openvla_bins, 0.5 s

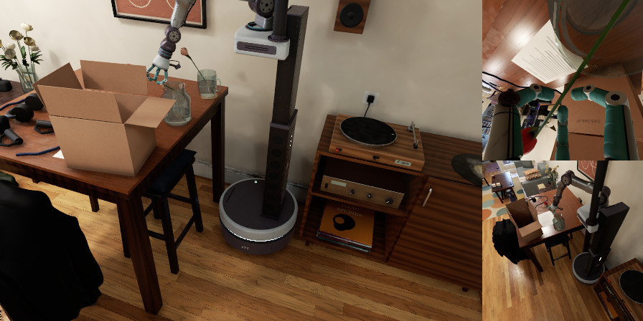R -396 -360 1494, -45 79 41, 15 51 -84, 25, tips 0 -19 111, 16 10 111, -17 10 111. Camera 1729, 3 -80 -59

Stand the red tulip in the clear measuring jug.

129 128 129 128 128 128 40 128 132 128 125 127 128 132 125 128
